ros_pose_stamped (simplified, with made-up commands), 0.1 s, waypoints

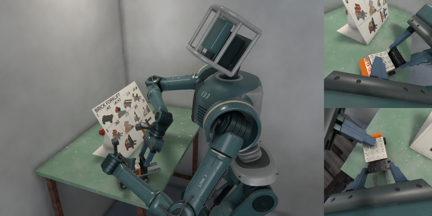R 372 10 94, 43 19 -88, 41 -91 0, 63. L 441 46 102, -7 -81 -57, -100 9 0, 0. Base. Camera 225 983 802, 6 -90 -43, -100 -5 -3
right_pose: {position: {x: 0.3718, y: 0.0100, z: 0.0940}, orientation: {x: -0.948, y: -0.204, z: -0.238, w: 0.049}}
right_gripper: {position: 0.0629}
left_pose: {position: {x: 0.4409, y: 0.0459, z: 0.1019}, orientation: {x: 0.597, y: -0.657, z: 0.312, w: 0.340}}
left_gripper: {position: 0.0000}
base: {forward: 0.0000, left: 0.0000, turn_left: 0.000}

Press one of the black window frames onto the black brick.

right_pose: {position: {x: 0.3719, y: 0.0100, z: 0.0891}, orientation: {x: -0.948, y: -0.207, z: -0.236, w: 0.051}}
right_gripper: {position: 0.0533}
left_pose: {position: {x: 0.4407, y: 0.0449, z: 0.0999}, orientation: {x: 0.599, y: -0.656, z: 0.311, w: 0.337}}
base: {forward: 0.0000, left: 0.0001, turn_left: 0.000}
